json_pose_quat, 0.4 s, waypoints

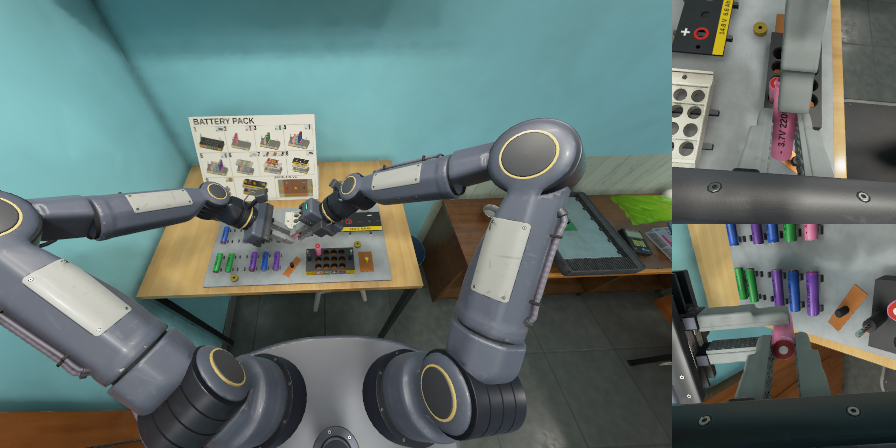R 432 91 166, -1 70 -71, 1 -71 -70, 17. L 436 117 148, 1 -71 -70, -100 -1 0, 17. Base. Camera 46 -1 742, 58 -2 -81, -3 -100 0
{"right": {"position": [0.432, 0.091, 0.166], "rotation": [0.378, -0.926, -0.006, 0.002], "gripper": 0.017}, "left": {"position": [0.436, 0.117, 0.148], "rotation": [0.269, 0.657, -0.648, 0.274], "gripper": 0.017}, "base": [0.000, 0.000, 0.000]}

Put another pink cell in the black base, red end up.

{"right": {"gripper": 0.000}, "left": {"position": [0.436, 0.116, 0.147], "gripper": 0.029}}
